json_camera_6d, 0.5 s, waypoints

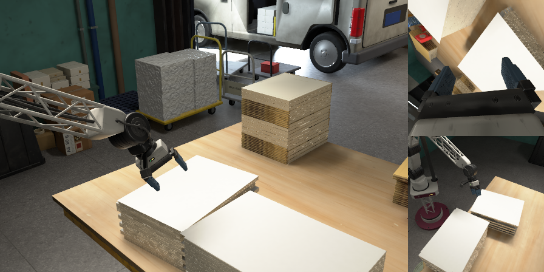R -103 118 1322, 58 70 40, -80 59 13, 94. Camera 1765, -3 -91 -41
{"arm": {"position": [-0.103, 0.118, 1.322], "rotation": [0.145, 0.399, -0.906, -0.799, 0.587, 0.131], "gripper": 0.094}}

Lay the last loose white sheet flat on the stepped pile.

{"arm": {"position": [-0.053, 0.127, 1.305], "rotation": [-0.327, 0.390, -0.860, -0.620, 0.598, 0.507], "gripper": 0.094}}
